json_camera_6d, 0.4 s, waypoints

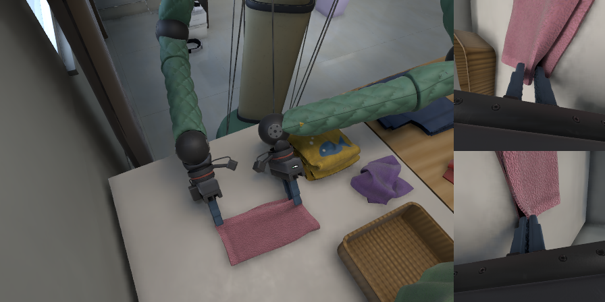R -24 186 703, 31 94 15, 28 6 -96, 2. L 192 137 742, 31 94 15, -29 -6 96, 17. Base. Camera 716, 2 -56 -83
{"right": {"position": [-0.024, 0.186, 0.703], "rotation": [0.908, -0.338, 0.247, 0.283, 0.061, -0.957], "gripper": 0.002}, "left": {"position": [0.192, 0.137, 0.742], "rotation": [-0.908, 0.336, -0.250, -0.286, -0.064, 0.956], "gripper": 0.017}, "base": [0.000, 0.000, 0.000]}

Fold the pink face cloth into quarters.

{"right": {"position": [-0.021, 0.187, 0.695], "rotation": [0.908, -0.339, 0.246, 0.283, 0.064, -0.957], "gripper": 0.022}, "left": {"position": [0.194, 0.137, 0.736], "rotation": [-0.908, 0.337, -0.248, -0.286, -0.066, 0.956], "gripper": 0.022}, "base": [0.000, 0.000, 0.000]}
